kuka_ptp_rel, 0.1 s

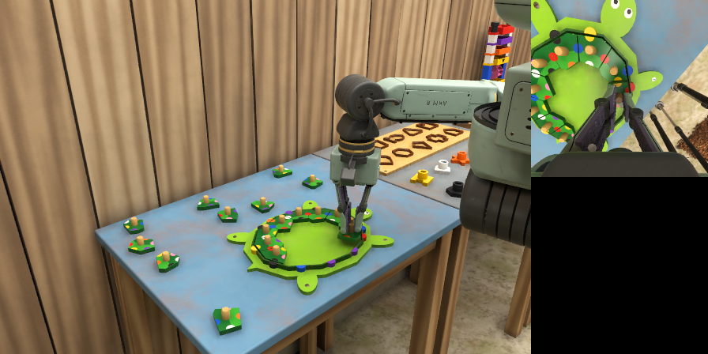R joints 79 92 -78 140 -79 96 -59, 526 -48 52, 0 0 -100, -86 -52 0, 10. Torso joints 574. Base. Camera 28 551 497, 72 -56 -41, -63 -78 -3

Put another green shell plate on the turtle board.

PTP_REL {A1 0.06, A2 -0.26, A3 -0.72, A4 0.13, A5 -0.72, A6 -0.27, A7 -0.02}
GRIP(6.8)
